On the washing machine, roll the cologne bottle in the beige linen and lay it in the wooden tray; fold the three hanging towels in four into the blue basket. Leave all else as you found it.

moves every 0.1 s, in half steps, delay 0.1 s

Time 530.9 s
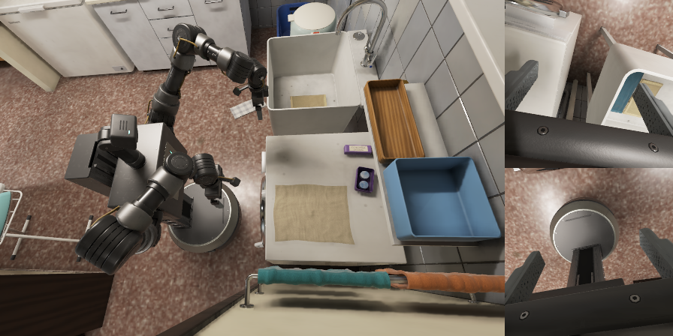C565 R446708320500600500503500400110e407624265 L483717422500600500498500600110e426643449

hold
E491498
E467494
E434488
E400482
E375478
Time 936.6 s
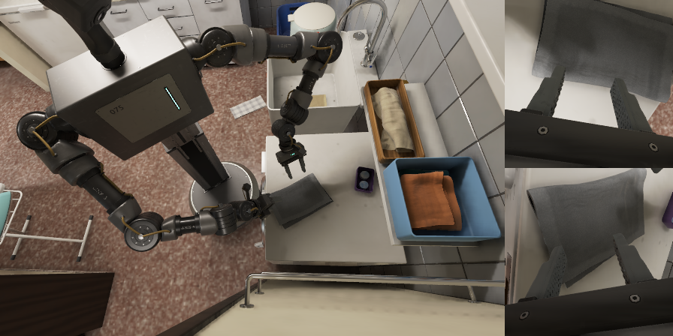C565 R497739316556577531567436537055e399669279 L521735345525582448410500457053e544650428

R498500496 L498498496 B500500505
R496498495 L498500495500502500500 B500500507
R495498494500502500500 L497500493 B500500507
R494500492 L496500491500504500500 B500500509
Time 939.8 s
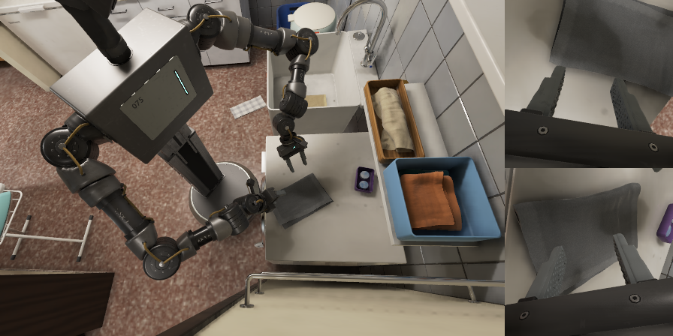C565 R501739322554577534565436541055e415671260 L523735353528582450413500451053e528662447

R476500460500512500500 L486498450500512500500e508502454 B500500526
R475500462500510500500 L485498450500510500500e509500452 B500500526
R473500461500510500500 L486500451500510500500 B500500526
R474500459500510500500 L485500453500510500500 B500500525
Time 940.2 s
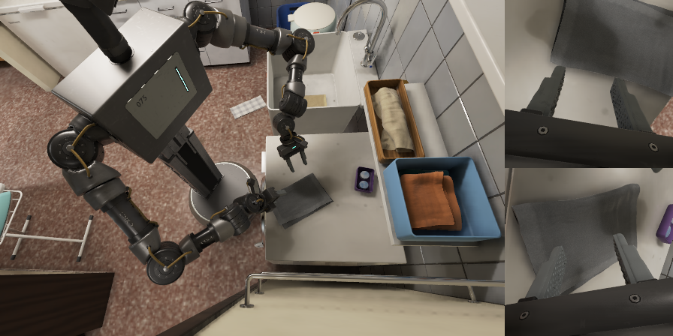C565 R501739322554577534565436541055e418671257 L523735353528582450413500452053e525663449

R473500460500510500500 L485500453500512500500 B500500525
R476500460500510500500 L487498451500512500500 B500500524
R476500461500512500500 L487500452500510500500 B500500524
R477500463500512500500 L486500454500510500500 B500500523
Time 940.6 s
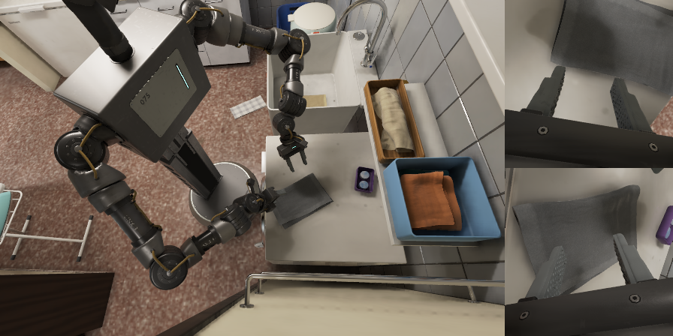C565 R501739322554577535564436542055e420671254 L523735353528582450412500452053e521664450

R475500462500510500500 L486500456500510500500 B500500523
R476500464500510500500e468492474 L487498455500510500500 B500500522
R478500464500510500500 L487500457500510500500 B500500522
R478500465500508500500 L486500456500510500500 B500500522
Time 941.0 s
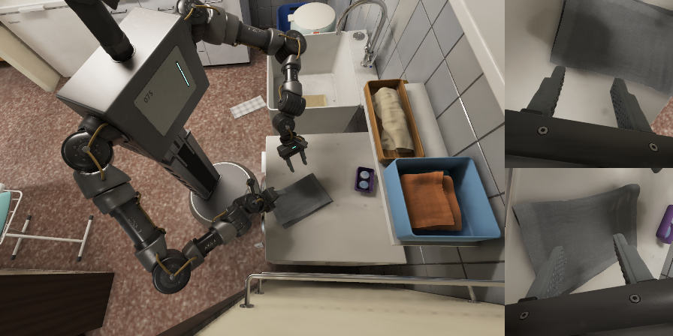C565 R501739322554577534565436541055e422670251 L523735353528582450413500452053e518665450

R479500465500508500500 L488500459500508500500 B500500521
R479500468500508500500 L489498458500508500500 B500500519
R479500468500510500500 L489498460500508500500 B500500518
R479500468500510500500 L489500462500508500500 B500500518
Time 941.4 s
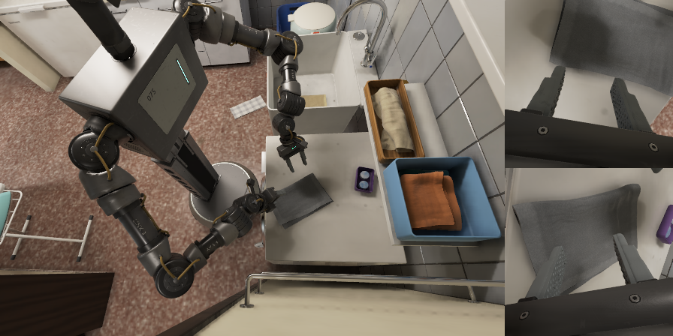C565 R501739322554577534565436541055e425669249 L523735353528582450413500452053e514666450

R481500470500508500500 L489500464500508500500 B500500517
R483500472500506500500 L491500468500508500500 B500500516
R483500474500506500500 L491500468500508500500 B500500515
R483500476500508500500 L491500470500508500500 B500500514
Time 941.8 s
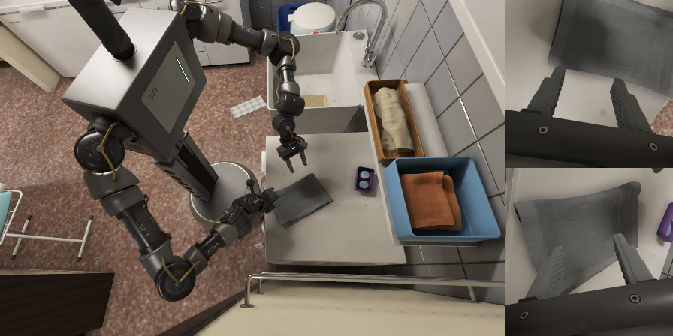C565 R501739321554577534565436541055e426668247 L523735352528582450412500452053e512666450

R485500476500508500500 L491500470 B500500513
R484500478500506500500 L492500474500506500500 B500500512
R486498478500504500500 L491500476500506500500 B500500511
R488500481500504500500 L494498476500506500500 B500500510
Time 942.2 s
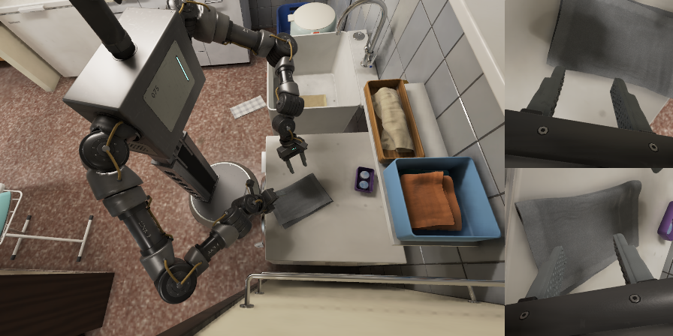C565 R500739321555577534565436540055e427668246 L523735351527582450412500452053e509667449

R490500481500506500500 L493498478500504500500 B500500508
R489500485 L494498481498504499500 B500500507
R490500488501504498500 L494500483498504499500 B500500506
R494500489 L495500485500504500500 B500500505
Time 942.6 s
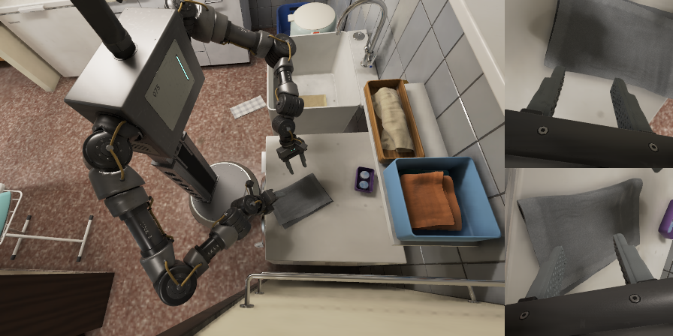C565 R500739320555577533566436540055e427667244 L523735350527582449412500453053e508667448

R495500490500504500500 L496500488 B500500504
R495498491 L497498490500502500500
R494500493 L499500493
R496500494 L499500493500502500500
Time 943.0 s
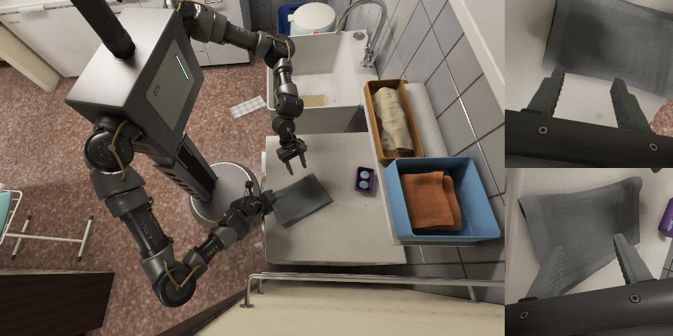C565 R499739319555577533566436539055e427667244 L522735349527582449411500454053e507667448

R497500497500502500500 L498500495
R497500497
L499500497
hold
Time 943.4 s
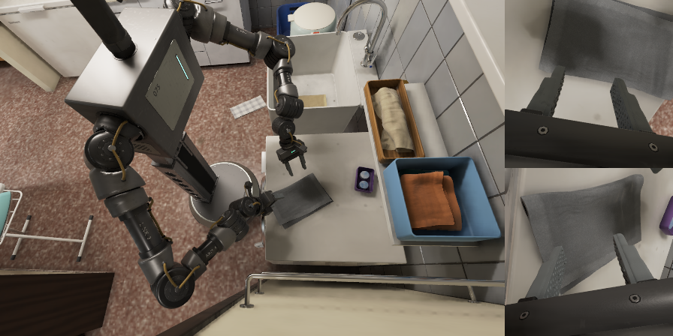C565 R499739318555577532566436539055e426667243 L522735348526582449411500455053e507667447

L500500500
hold
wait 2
E491501
E466503
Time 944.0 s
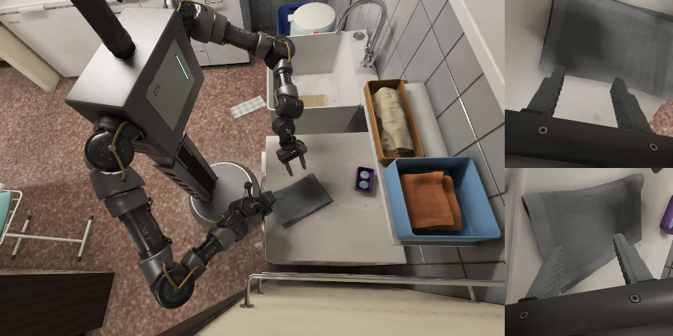C565 R499739318555577532566436539055e426667243 L522735348526582449411500455053e507667447

E432505
E400508
E381510
E380510
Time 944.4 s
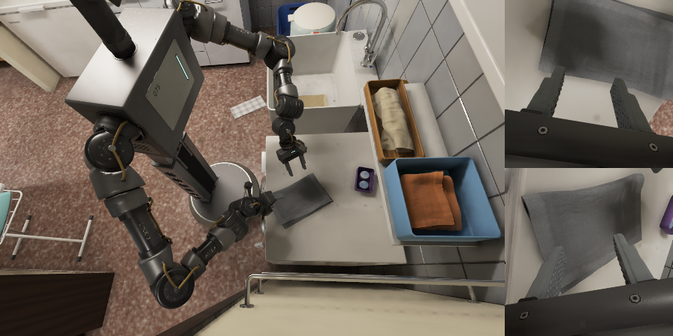C565 R499739318555577532566436539055e426667243 L522735348526582449411500455053e507667447

E399508
E433505
hold
hold
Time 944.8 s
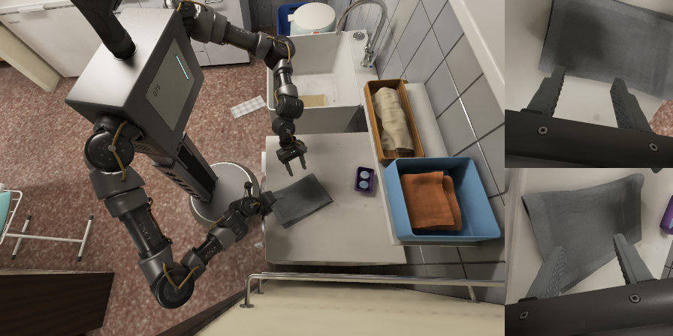C565 R499739318555577532566436539055e426667243 L522735348526582449411500455053e507667447

hold
hold
hold
hold
R504500499499500503500 L499500498500500500503
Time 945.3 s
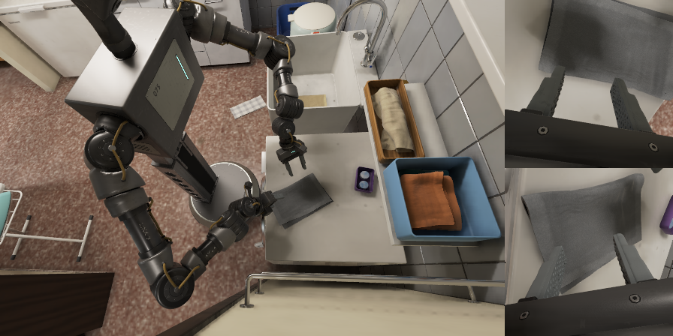C565 R499739318555577532566436539055e426667243 L522735348526582449411500455053e507667447

R508502499498500505503 L499502496
R518506498495502510500 L497506492
R525508498493502515500 L497508491
R535510496489502518500 L495510487
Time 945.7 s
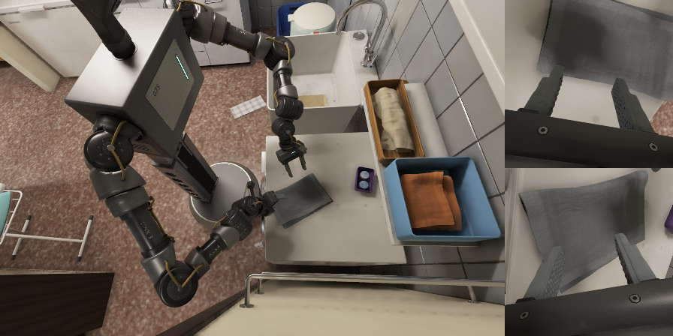C565 R501739318552580530569440539058e429666244 L522736347526582449411500455056e507667446

R540512494487502524500 L494512483
R544514493486502526500 L493514481
R547512494485504529500 L493516479500502500503
R549514494483504529503 L493516479
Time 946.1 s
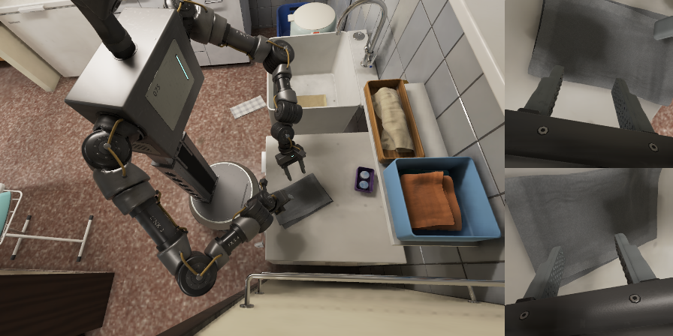C565 R508742316540589523578454543058e442664250 L521738344526582449411500455056e506668443

R551514493483504531500 L491518480500502500505
R550516491483504531500 L493520479
R548516492483504529500 L493520479
R544516493484502527500 L493520481
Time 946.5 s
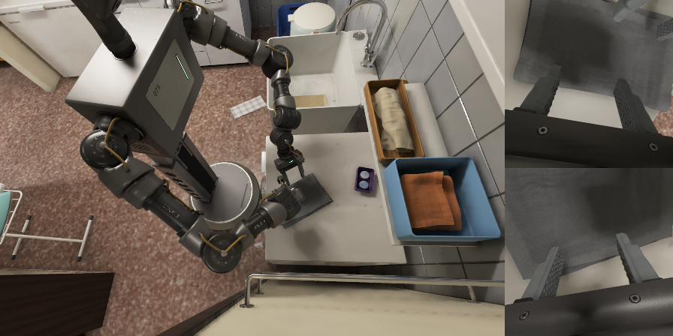C565 R518745315521597512586475544061e460660263 L519742340525582449410500456061e505670439

R540516494486502526500 L493518481
R534516494489502523500 L494520483
R528514496489504518503 L495520487500500500503
R522514497491502511500 L495520491
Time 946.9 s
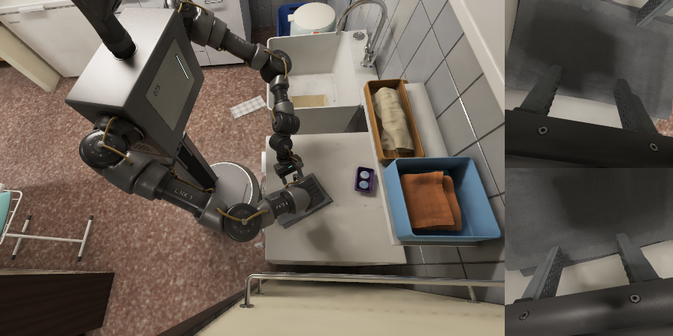C565 R526748314505600504589494545061e473657281 L518746336525582449410500456061e503672435

R514514497494502508500 L496518495
R507518495 L497520499
R504520499498500501500 L499520498
R500524500 L500524500
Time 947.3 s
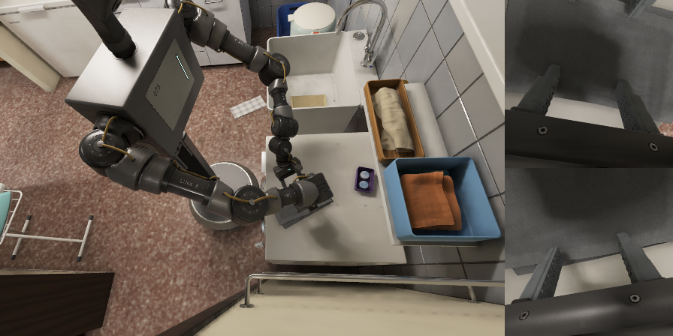C565 R528751313500600500590500544064e478656292 L518750335525582449410500456064e502674433

R500524500 L499524498
R499524498 L500526500
R500522500 L500522500
R501518502 L501516502
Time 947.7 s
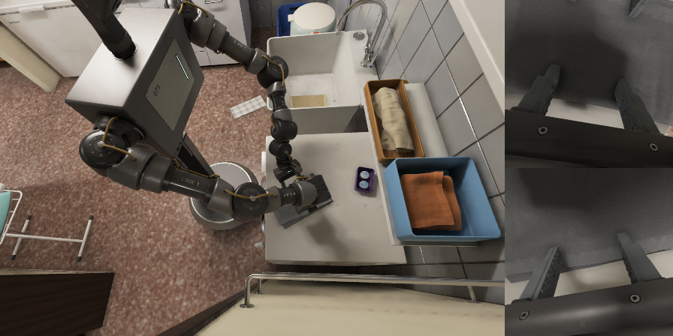C565 R528756313500600500590500544064e478658295 L518755335525582449410500456064e500676432

R500512500 L498510501
R498508501
L500506500
hold
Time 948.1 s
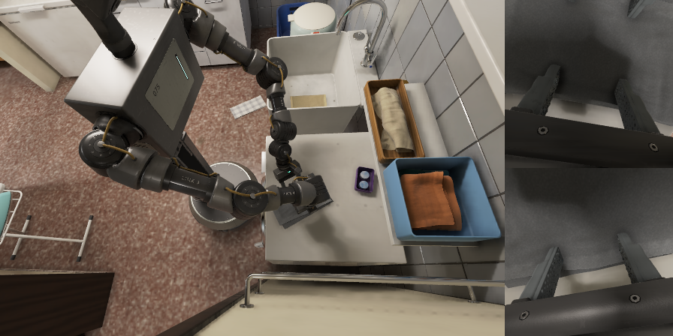C565 R528757313500600500590500544064e478659297 L518756335526582448410500456064e499677431

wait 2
R500506500500500500496 L500504500500500500496
hold
L501504502500500500496
R499504498501500502496 L501504502
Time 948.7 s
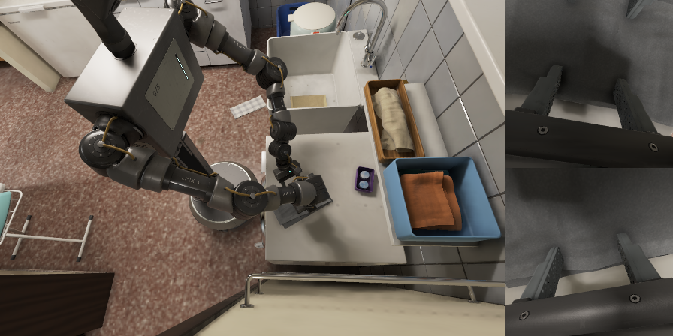C565 R528758314501600500590500544060e478660297 L518756335526581448410500456060e499677431

L501504502503500501497
R499504498500500500497
hold
L500504500500500500500
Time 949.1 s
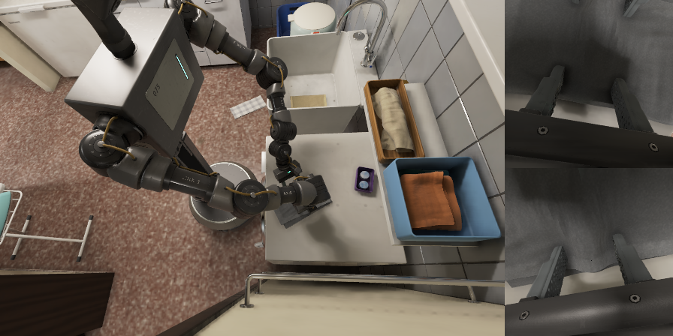C565 R528757313500600500590500544053e478659297 L518756335525582448410500456055e499677431

hold
hold
hold
R498506501500500500496 L501504502501500502496
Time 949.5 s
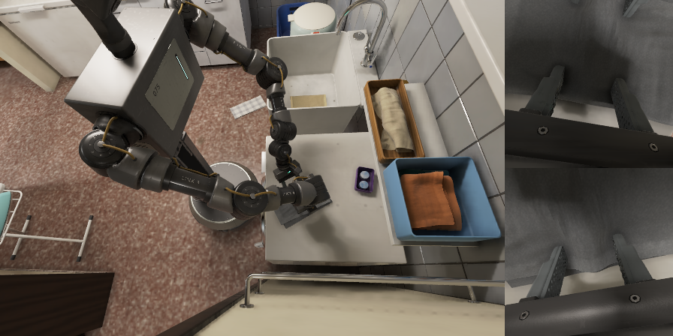C565 R528757313500600500590500544053e478659297 L518756335526582448410500456055e499677431

hold
hold
R499504498501500502497 L500504500502500499496
hold
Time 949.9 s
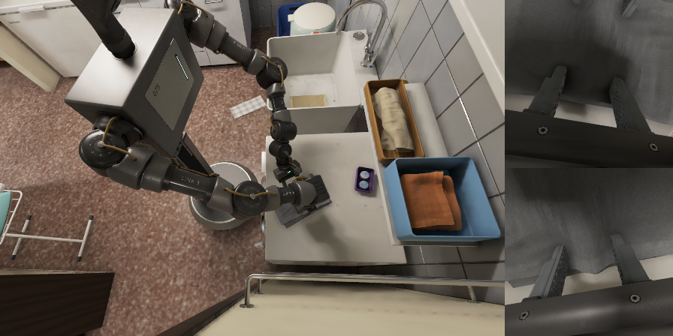C565 R528758314501600500590500544047e478660297 L518756335525582448410500456047e499677431

L500504500500500500497
hold
hold
hold
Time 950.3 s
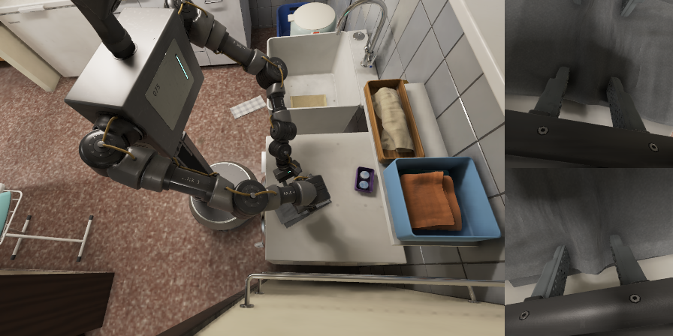C565 R528757314500600500590500544047e478659297 L517756335525582448410500456044e499677431

R499506498500500500496 L501504502502500499496
hold
L501504502501500502497
R499504498500502500496 L502504499501500502500
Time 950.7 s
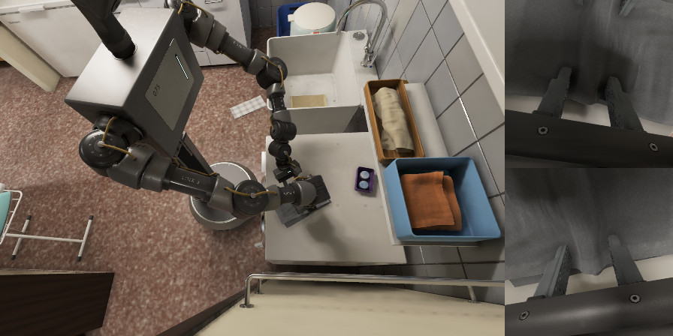C565 R528758314500600500590500544043e478659297 L517756335526582448410501456038e499677431

hold
R499506498500500500497
L501504502
hold
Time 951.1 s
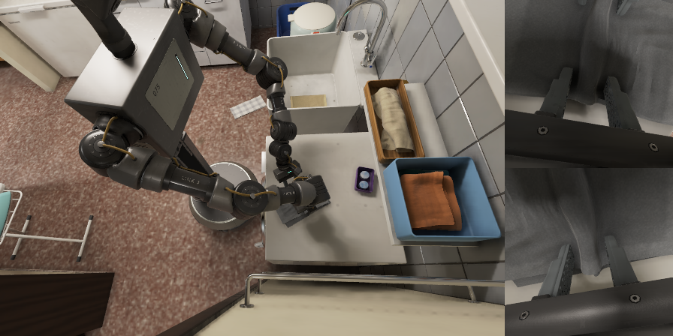C565 R528758314500600500590500544036e478659297 L517756335525582448410500456037e499677431

R499504498500500500496 L501504502500500500496
hold
R499506498500500500496
L502504499500500500496
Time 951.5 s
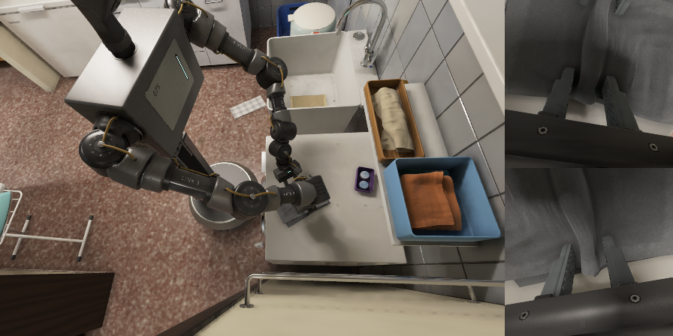C565 R528757314500600500590500544029e478659297 L517756335525582448410500456034e499677431

hold
L500504500502500499497
hold
hold
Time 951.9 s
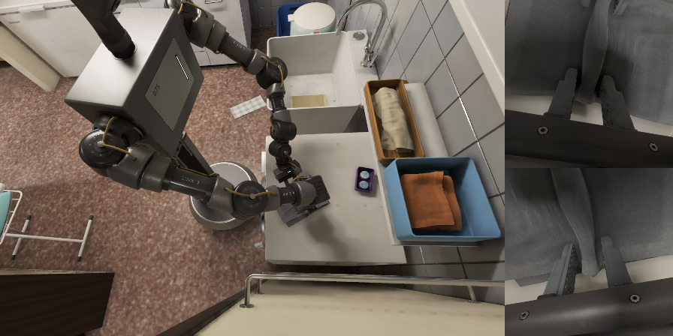C565 R528758314500600500590500544029e478660297 L517756335526582448410500456027e499677431

L501504502501500502500
R499504498500500500496 L501504502501500502496
hold
L503504501500500500496
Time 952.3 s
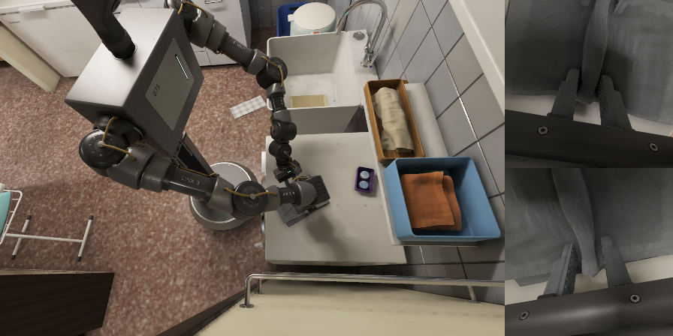C565 R528757314500600500590500544029e478660297 L517756335525582448410500456024e499677431

R500506500500500500496
hold
R500506500500500500497
hold
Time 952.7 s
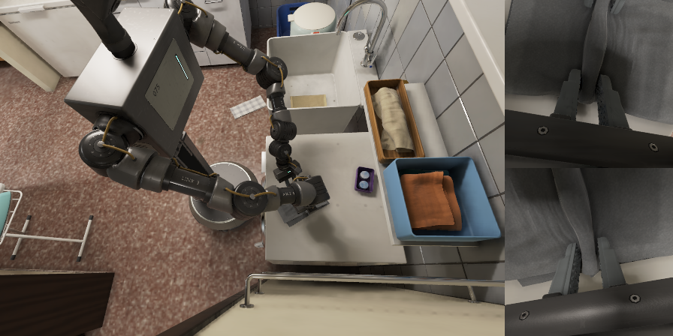C565 R528758314501600500590499544019e478660297 L517756335525582448410500456020e499677431

hold
R499504498501502502496 L500504500502500499496
hold
R499506498500500500496
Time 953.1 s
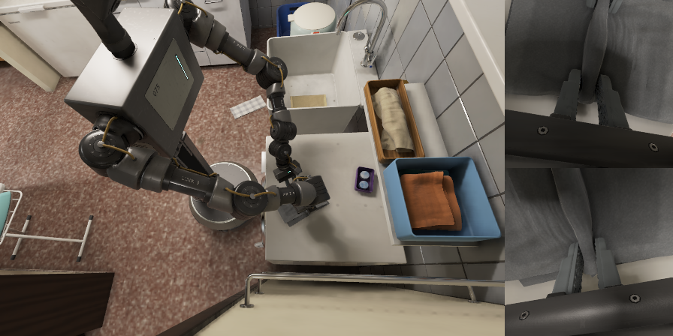C565 R528757314500600500590500544016e478660297 L517756335525582448410500456019e499677431

L503504501501498502496
hold
L503504501500500500497
hold
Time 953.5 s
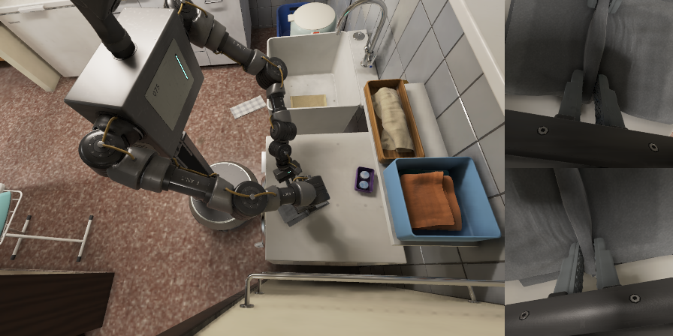C565 R528758313500600500590499544014e478660296 L517756335525582448410500456013e499677431

hold
hold
R500504500500500500496 L503504501501500502496
hold
hold
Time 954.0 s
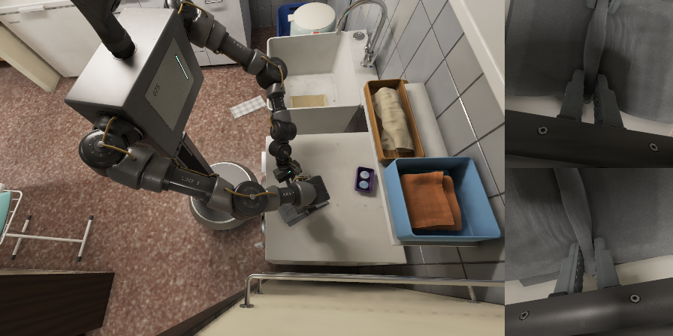C565 R528757314501600500590499544014e478660296 L517756335525582448410500457012e499677431

R499506498500500500506 L503504501502498499500
L503504501502498499497
L501504502502500499497
L501504502500500500497
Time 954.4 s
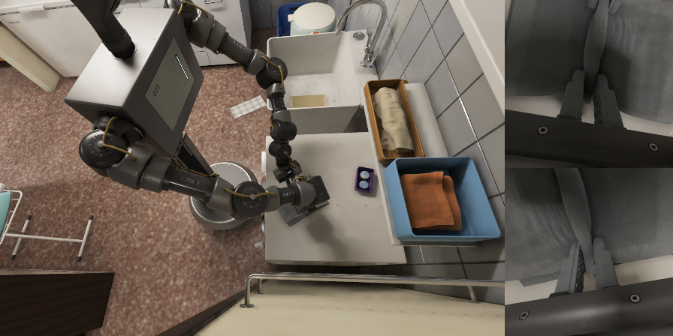C565 R528758313501600500590499544013e477660296 L517756335525582448410500456012e499677431

L503504501500500500497
L503504501500500500497
R500504500 L503504501502500499497
R502498499 L503498501502500499497
R502490499 L504490501502500499497
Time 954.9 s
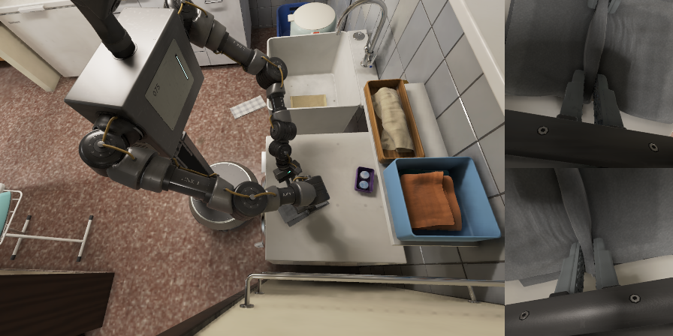C565 R528757313501600500590499544013e477660296 L517756335525582448410500456012e499677431

R506476498502500499500 L507476502502500499497
R508462499503500497506 L509462501503500497497
R510450499502500495500 L510448499502500495500
R510444499502500495500 L510444499502500495497
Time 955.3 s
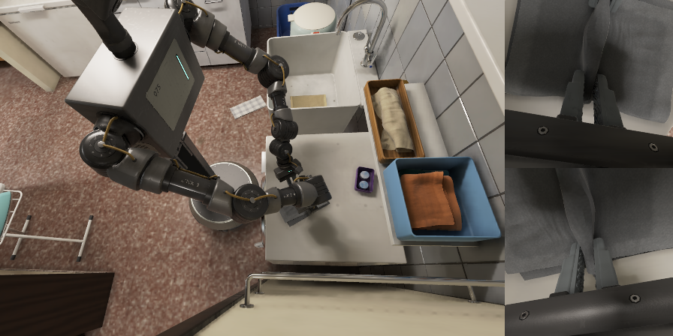C565 R529754313501600501590498544013e478658293 L519752335526582449410501456012e501675432

R513442500502500495500 L513442500502500495500
R515442499502500495500 L515442499504500494500
R517446500502500495500 L517446500504500492500
R516452499502500493500 L517452500
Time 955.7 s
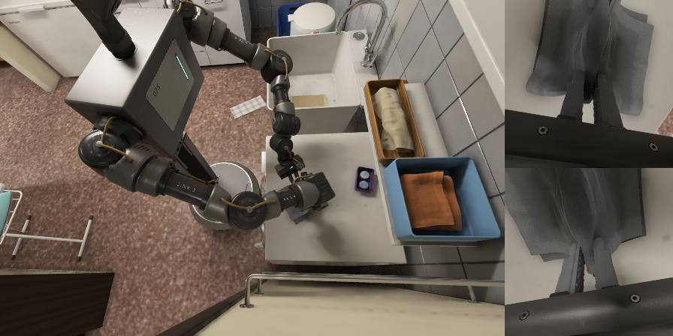C565 R532743313505600503590494544012e477652287 L521741335529582451410506456012e505669432

R520460502502504493500 L524460502502502495500
R523464500502508493500 L531464504502506495500
R531466504502514495500 L542466506502514493500
R537468504502518495500 L554468509502520493500
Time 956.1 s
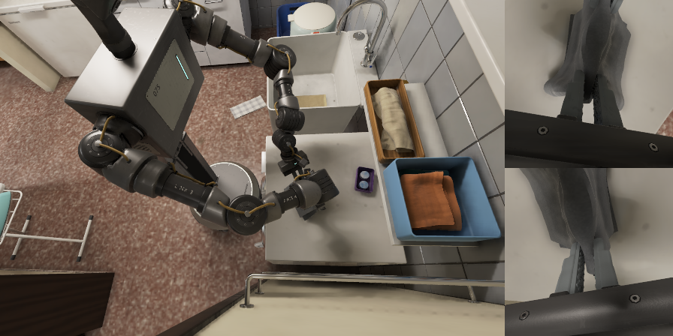C565 R535734313510599504590490542012e478648284 L525733335531582451410510458012e508664432

R541468509502524493500 L563468512502524493500
R545468508502526493500 L566470513502526493500
R545470508502528493500 L566470513502528493500
R542474506502528493500 L565472511502528493500
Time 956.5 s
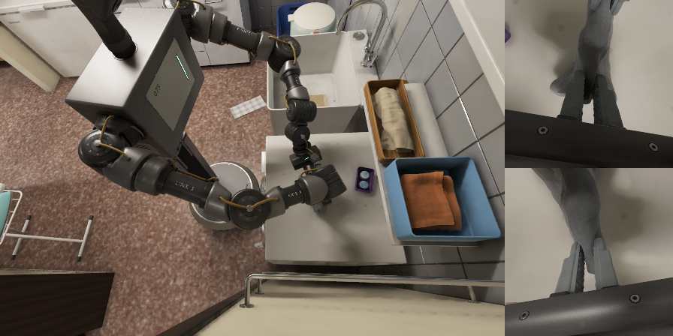C565 R543728315514599504595486528012e480645287 L537727337528581448405515472012e512657434

R538478506501526491500 L561476511502526493500
R535480503501524491500 L552480509502524493500
R527486503501518491500 L539484508502518493500
R518490502502512493500 L525490504502512493500
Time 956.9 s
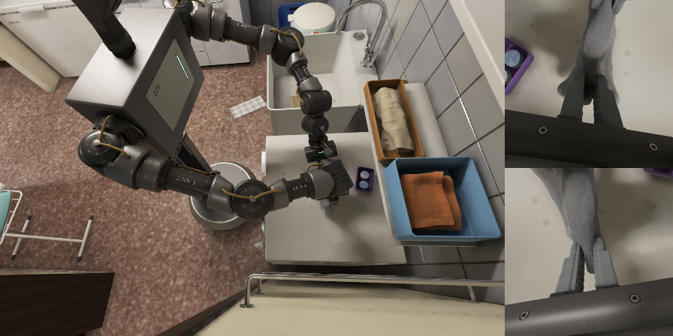C565 R551724315519598502597481511012e483642292 L549722339522580445402519489012e514650435

R509500501500506494500 L511500502499506492500
R504508499500502494500 L504508501499502492500
R500518500500500494500 L500518500500500494500
R500522500501500491500 L500522500502500493500
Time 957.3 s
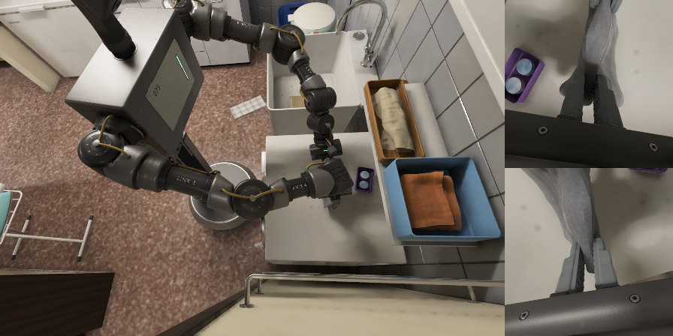C565 R553723316524597501597476505012e482643292 L552722340523579443403524495012e515649435

R498524501501500491500 L498526501502500493500
R497522499502500493500 L498522501500500494500
R499514498 L498514501
hold
